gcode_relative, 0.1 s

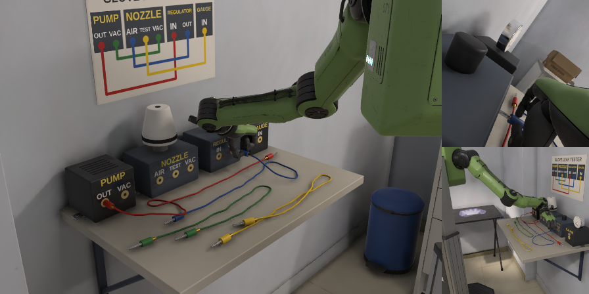R 285 -638 43, -18 -16 -97, -66 -71 24, 2, tips 16 36 106, 18 62 108, 6 45 63, -10 43 56. Base. Camera 314 613 570, 3 -93 -37, -100 -3 -1

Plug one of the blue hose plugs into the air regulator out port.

G91 G1 X1.4 Y-1.5 Z0.4 A0.3 B-0.2 C0.0 S0.0
